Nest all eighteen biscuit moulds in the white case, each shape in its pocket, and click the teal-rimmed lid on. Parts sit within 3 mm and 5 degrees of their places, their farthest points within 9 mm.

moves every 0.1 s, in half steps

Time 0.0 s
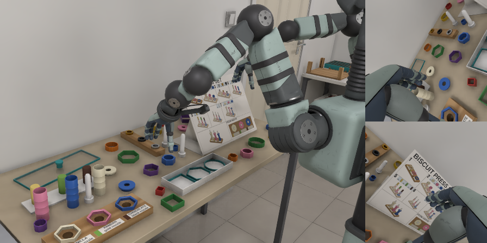C522 R561585570500600501447500585081t513490603i518589604m503590605r489590602e640523545 L490607480499600500554500416081t513510603i518411604m503411605r489410602e547521479

R502498499 L502498499
R504496499 L502494499
R504486499e498488501 L502484499e498488501
R504472501e498472501 L504472499e498472501
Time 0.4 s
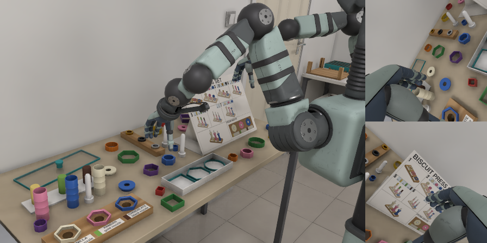C522 R561583570501600501447500585081t513490603i518589604m503590605r489590602e640522545 L490604480499600500554500416081t513510603i518411604m503411605r489410602e547520479

R502458501e498460501 L504458499e498460501
R504450499e499456498 L504450499e502456501
R502446499e499456498 L502446501e504454501
R502448499e499456498 L502448501e502456501
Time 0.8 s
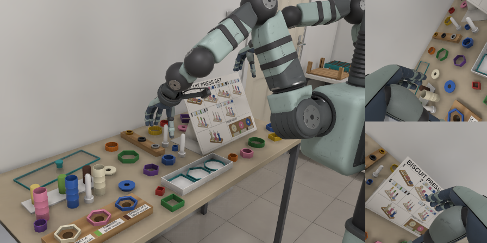C522 R561572570500600501447500585081t513490603i518589604m503590605r489590602e641513545 L490594480499600500554500416081t513510603i518411604m503411605r489410602e548510479

R502452499e498458499 L502452499e500456500
R504456499e498458499 L502454499e500458500
R504458499e498460501 L502456499e498458501
R504458499e498458501 L504456499e498458501
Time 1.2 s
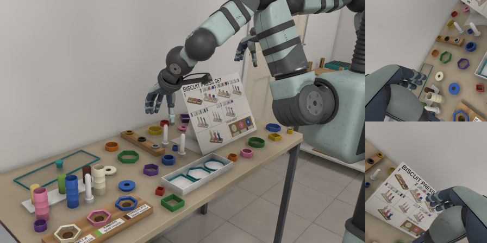C522 R561563570501600501447500585081t513490603i518589604m503590605r489590602e641503545 L490585480499600500554500416081t513510603i518411604m503411605r489410602e548501479

R502458499e498458501 L504458499e498458501
R504456499e498458501 L502456501e498458501
R504456499e498458501 L502456501e498458501
R502456501e498458501 L502456499e498458501
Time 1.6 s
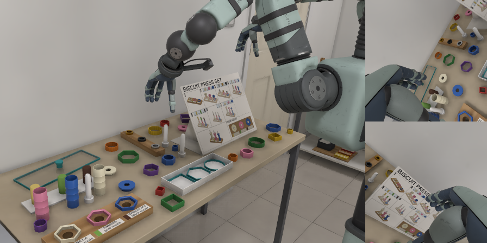C522 R561554570500600501447500585081t513490603i518589604m503590605r489590602e641494545 L490576480499600500554500416081t513510603i518411604m503411605r489410602e548492479

R502458501e498458501 L504458499e498458501
R504464499e497460503 L504464499e493460502
R504476499e497468505 L504474499e491470502
hold
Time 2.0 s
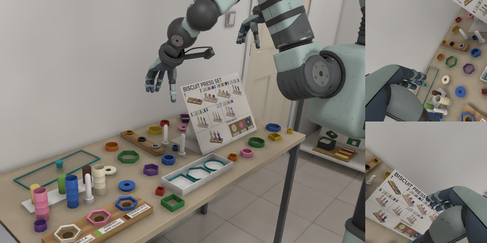C522 R561548571500600501447500585081t513490603i518589604m503590605r489590602e640486545 L490569480499600500554500416081t513510603i518411604m503411605r489410602e547484479

hold
hold
hold
hold
hold
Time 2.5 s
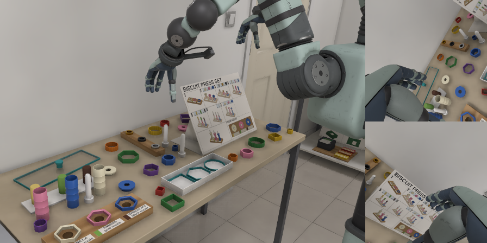C522 R561548571500600501447500585081t513490603i518589604m503590605r489590602e640486545 L490570480499600500554500416081t513510603i518411604m503411605r489410602e547484479

Rr500498500
Ri501500500m501500500r500479500
Ri502500500r501454487
Rm502500500r502450465
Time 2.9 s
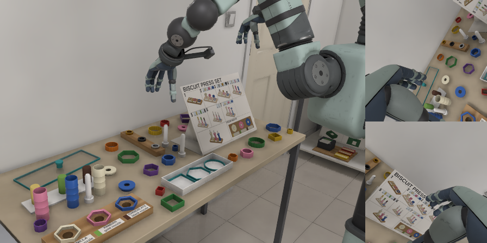C522 R561548571500600501447500585081t513490603i519589604m504590605r490567601e640486545 L490569480499600500554500416081t513510603i518411604m503411605r489410602e547484479

Rr502467454
Rr501489469
Rr501498486
Rr500500495
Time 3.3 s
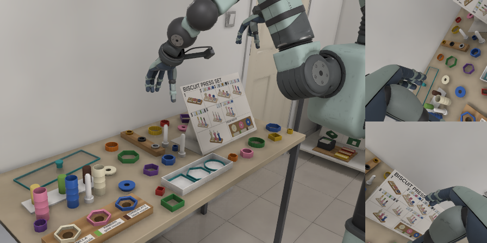C522 R561548571500600501447500585081t513489603i520589604m505590605r491534558e640486545 L490569480499600500554500416081t513510603i518411604m503411605r489410602e547484479

hold
Lr500502500
Li501500500m501500500r500521501
Li502500500r501546487
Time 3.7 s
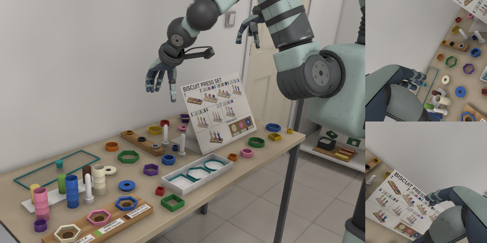C522 R561548571500600501447500585081t513489603i520589604m505590605r491534555e640486545 L490569480499600500554500416081t513510603i518411604m504411605r489415603e547484479

Lm502500500r502550465
Lr502534455
hold
hold
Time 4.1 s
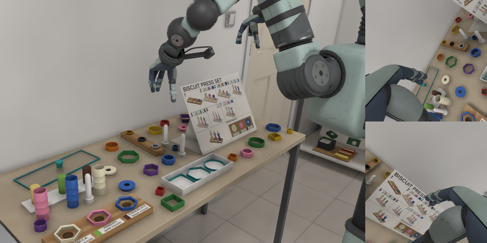C522 R561548571500600501447500585081t513489603i520589604m505590605r491534555e640486545 L490569480499600500554500416081t513510603i520411604m505411605r491466565e547484479

Lr500500495
L502504501t500498501i500505501m500502500
L503526505500504500500t500495501i500508501m500506500
L503552511500510500500t500492501i500510501m500509500
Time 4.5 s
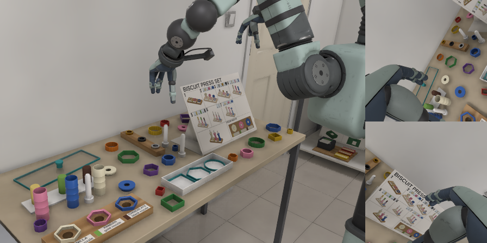C522 R561548571500600501447500585081t513489603i520589604m505590605r491534555e640486545 L490572480499600500553500415081t513509604i520416605m505413605r492466556e546484479

R502498499 L502578517500518500500t500490501i500510500m500510500
L501594519500524500500t500489500i500511500m500511500
L501602521502530501500t500489500i500511500m500511500
L502602521502532501500t500489500i500510500m500511500
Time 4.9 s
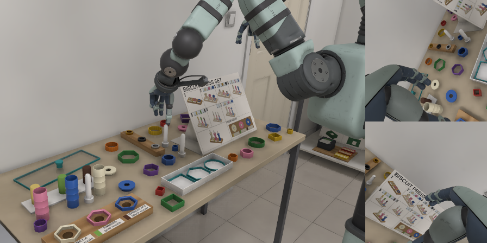C522 R561548571500600501447500585081t513489603i520589604m505590605r491534555e640486545 L490591484500600500538500408056t513496605i520429606m505426605r492466556e531493478

L504600522500534500500t500490500i500504500m500507500
L504600524499536502500t500496500i500504500m500505500
L503600526501538502500t500497500m500504500
L501598527502536501500t500497500m500502500e444590508
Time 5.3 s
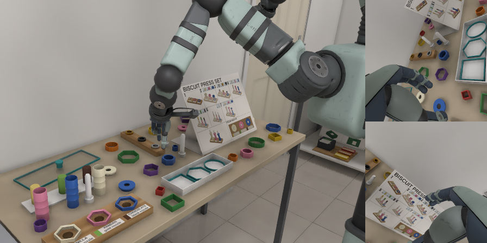C522 R561548570500600501447500585081t513489603i520589604m505590605r491534555e641486545 L490613490499600500513500401041t513488605i520435606m505434605r492466556e517509477

L500598529500536500500t501484497i500508498m500508498r500500498
L501598534500536500500t500498500i501500500m500501500r500500499
L501594542500534500500i500498500
L500590548500530500500r500500501
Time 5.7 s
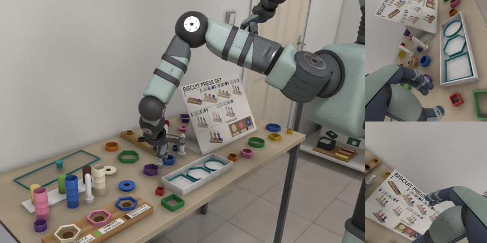C522 R561548570500600501447500585081t513489603i520589604m505590605r491534555e641485545 L489634497500600500486500401032t513482604i520438605m505437605r492466555e508529480

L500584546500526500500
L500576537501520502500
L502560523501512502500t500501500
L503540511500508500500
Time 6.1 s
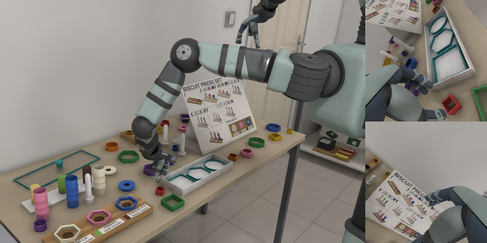C522 R561548571500600501447500585081t513489603i520589604m505590605r491534555e641485545 L489650505500600500471500404036t513485605i520436605m505436605r492466555e506545482

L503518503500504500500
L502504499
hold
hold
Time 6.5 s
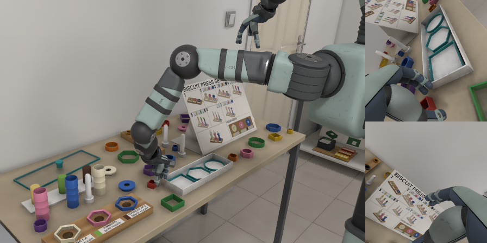C522 R561548570500600501447500585081t513489603i520589604m505590605r491534555e641485545 L489653506500600500470500405037t513485605i520436605m505436605r492466555e506548482

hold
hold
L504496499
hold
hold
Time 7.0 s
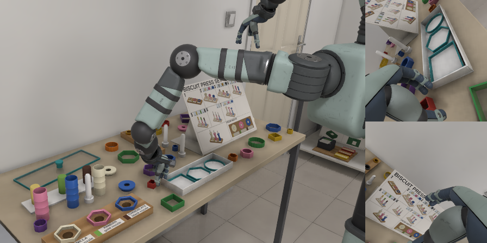C522 R561548570500600501447500585081t513489603i520589604m505590605r491534555e641485545 L489653505500600500470500405037t513485605i520436605m505436605r492466555e506548482

L501498504i500501500
L488502522500508500500
L474506541500514500500
L469516547500516500500
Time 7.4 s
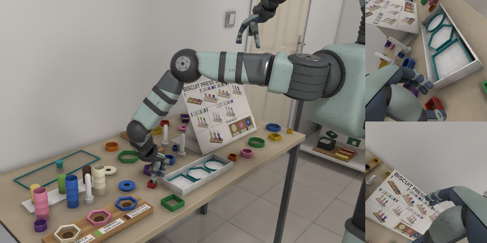C522 R561548570500600501447500585081t513489603i520589604m505590605r491534555e641485545 L485654511500600500463500407036t513485605i520437605m505436605r492466555e506551483

L474524541499514502500
L486528521499508502500
L497528505
L502522499
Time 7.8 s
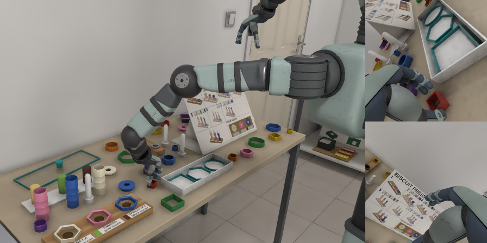C522 R561548570500600501447500585081t513489603i520589604m505590605r491534555e641485545 L482661515500600500459500409036t513485605i520437605m505436605r492466555e507561482

L502514499
L502506499
hold
hold
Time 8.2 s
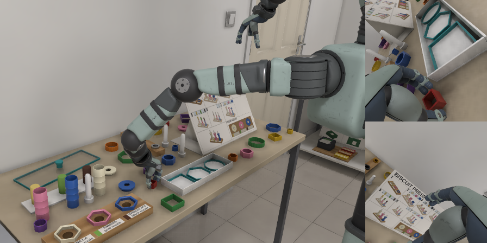C522 R561548571500600501447500585081t513489603i520589604m505590605r491534555e641485545 L482662515500600500459500409036t513485605i520437605m505436605r492466555e507564481

hold
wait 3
L506496500
hold
hold
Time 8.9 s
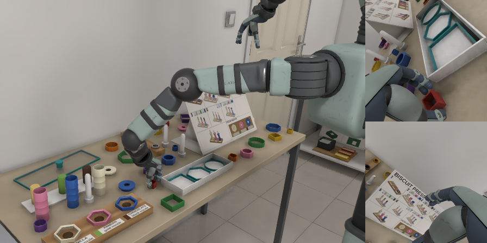C522 R561548570500600501447500585081t513489603i520589604m505590605r491534555e641485545 L482662515500600500459500409036t513485605i520437605m505436605r492466555e507563481

hold
Lt500496500i500503500m500504500
Lt500495500i500505500m500505500
Lt500495500m500505500
Lt500495500i500505500m500505500
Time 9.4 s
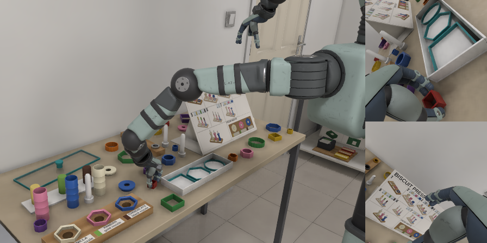C522 R561548570500600501447500585081t513489603i520589604m505590605r491534555e641485545 L482662515500600500459500409028t513481605i520441605m505441605r492466555e507563481

Lt500495500i500505500m500505500
Lt500495500i500505500m500505500
Lt500500499i500503500m500501500
Lt500495499i500501500m500502499
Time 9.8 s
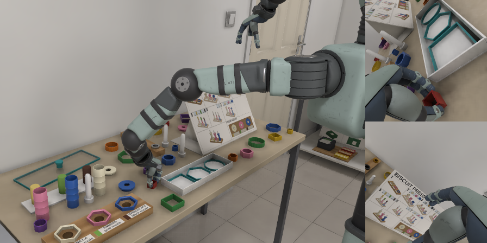C522 R561548570500600501447500585081t513489603i520589604m505590605r491534555e641485545 L482662515500600500459500409023t513479605i520444606m505444606r492466555e507563481

Lt501490497i500503499m500503498r500500498
Lt501487497i499504499m500505498
Li499505498r500500497
Li499506498m500506498
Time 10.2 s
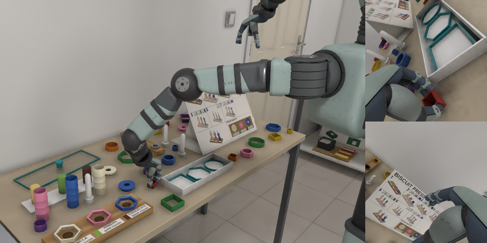C522 R561548570500600501447500585081t513489603i520589604m505590605r491534555e641485545 L482662515500600500459500409021t513478604i520444605m506444605r492466553e507563481

Lr500500498
Lr500500498
hold
L504494501r500500498
L504486501
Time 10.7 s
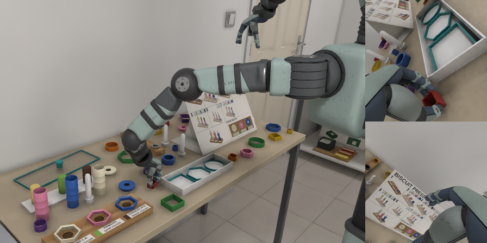C522 R561548570500600501447500585081t513489603i520589604m505590605r491534555e641485545 L482662515500600500459500409021t513478604i520445605m506444605r492466551e507563481

L502474499r500499498
L502460499
L512450501500506500500
L528446505501512498500r500499498
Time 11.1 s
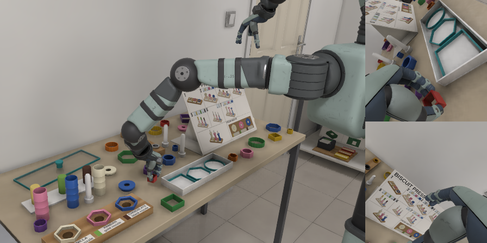C522 R561548570501600501447500585081t513489603i520589604m505590605r491534555e641485545 L483655516500600500458500409021t513478604i520445605m506444605r492465549e507555483

L549456509501520498500
L573474514501528498500
L587494517501532498500
L585506517501530498500
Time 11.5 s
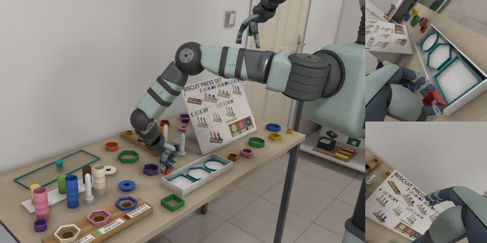C522 R561548570500600501447500585081t513489603i520589604m505590605r491534555e641485545 L496649519501600501442501419021t513478604i520445605m506444605r491464547e510547492

L571510513501524498500
L554510508500516500500
L534508505500508500500
L516502500
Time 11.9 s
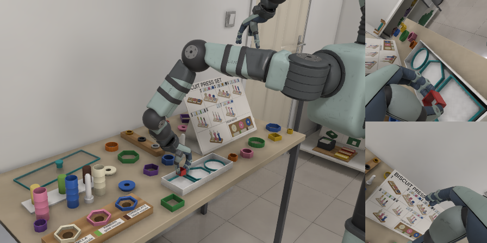C522 R561548571501600501447500585081t513489603i520589604m505590605r491534555e640485545 L507651521501600500432501427021t513478604i520445605m506444605r491464547e514547499

hold
hold
L502498501
hold
hold
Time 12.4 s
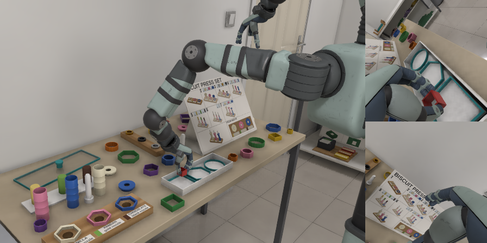C522 R561548570500600501447500585081t513489603i520589604m505590605r491534555e640485545 L507652521502600500432501427021t513478604i520445605m506444605r491464547e514547500

L502500501
hold
hold
hold
L504504499501500502500
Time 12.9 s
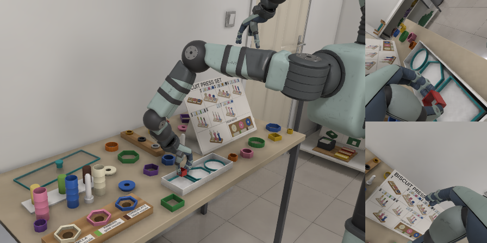C522 R561548570500600501447500585081t513489603i520589604m505590605r491534555e640485545 L507652521502600500432501427021t513478604i520445605m506444605r491464547e514548499

L505510497
L505514497501500502500
L502518499
L502522499
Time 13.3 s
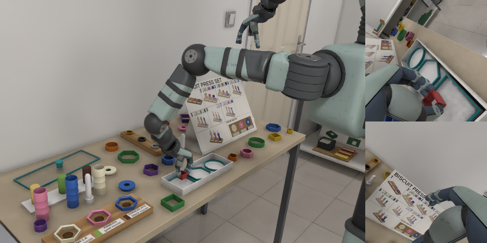C522 R561548570500600501447500585081t513489603i520589604m505590605r491534555e640485545 L507656521500600501432501427021t513478604i520445605m506444605r491464547e514550499

L502522499
L504520499
L502516499
L502512499
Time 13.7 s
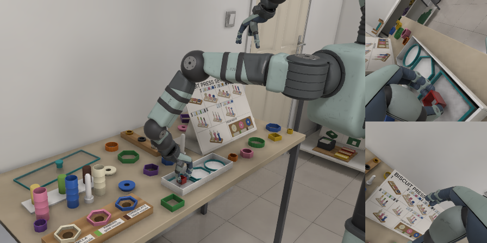C522 R561548570500600501447500585081t513489603i520589604m505590605r491534555e640485545 L507660521500600501432501427021t513478604i520445605m506444605r491464547e514554499

L502506501
hold
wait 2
L502500499t501494499i500503499m499503499
Lt499500500i500501500m500501500
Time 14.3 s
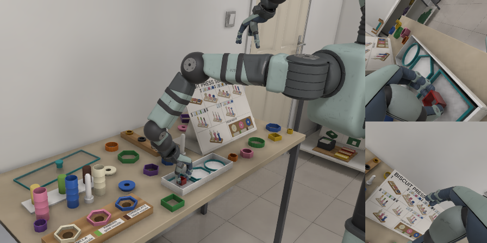C522 R561548570500600501447500585081t513489603i520589604m505590605r491534555e640485545 L507661521500600501432501427021t513478604i520444605m506444605r491464547e514556498

L504500499t500501500i500499500m500499500
hold
Lt500501500i500499500m500499500
Li500498500m500498500
Lt500505500i500495500m500495500
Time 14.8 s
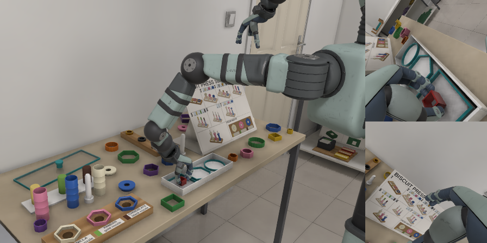C522 R561548570500600501447500585081t513489603i520589604m505590605r491534555e640485545 L508661521500600501432501427025t513480605i520443605m506443605r491464547e514556498

Lt500506500i500493500m500493500r500501504
L502488501
L502478501r500500505
L502464499r500501505
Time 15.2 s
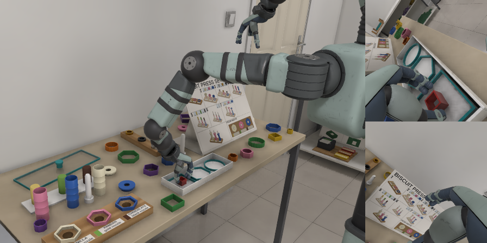C522 R561548570501600501447500585081t513489603i520589604m505590605r491534555e640485545 L508659521500600501432501427037t512486605i520436605m506436605r492465551e514554499

L506458502r500501504
L523464515500506500500
L542476530500512500500
L558480545498520499500r500500501
